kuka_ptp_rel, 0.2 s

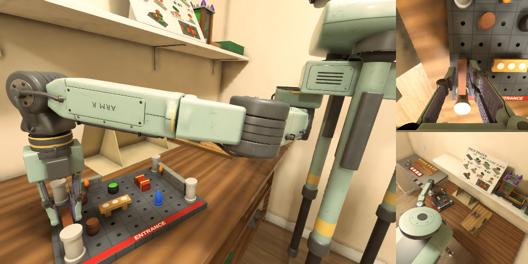R joints -84 97 88 67 84 95 39, 630 490 72, 0 0 -100, -38 -92 0, 24. Torso joints 618. Base. Camera 254 662 355, 41 -87 -28, -90 -44 6

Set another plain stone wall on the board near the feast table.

PTP_REL {A1 -0.09, A2 2.02, A3 -1.31, A4 0.69, A5 -1.46, A6 1.87, A7 -0.94}
